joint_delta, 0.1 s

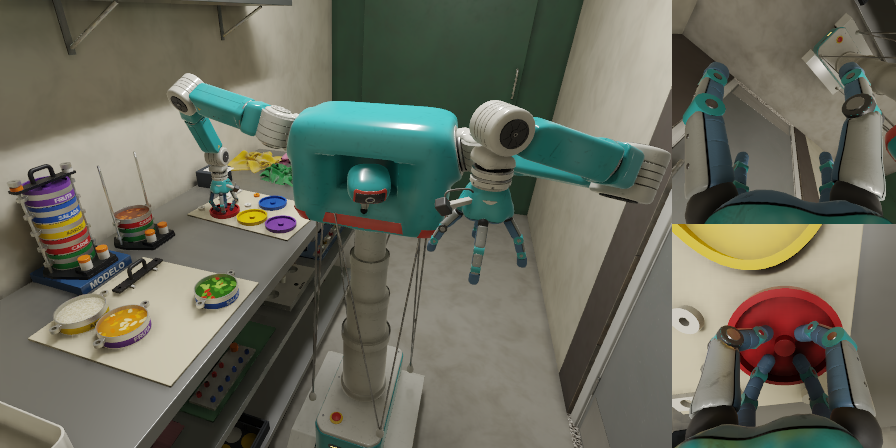R joints 101 111 139 99 -106 -30 -113, -141 -624 27, 0 0 -100, 47 -88 0, 34, tips 0 -24 123, 23 0 123, 0 23 123, -23 0 123. L joints 79 69 -48 110 -76 108 -28, 408 278 340, 0 0 -100, 0 -100 0, 126, tips 0 73 123, 73 0 123, 0 -73 123, -73 0 123. Torso joints 480. Base. Camera 1011 236 696, -83 -29 -47, -33 95 0

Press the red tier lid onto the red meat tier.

R502503502499499503501484t500512500i488500500m500488500r512500500 L501499500500500501501500 B500500500
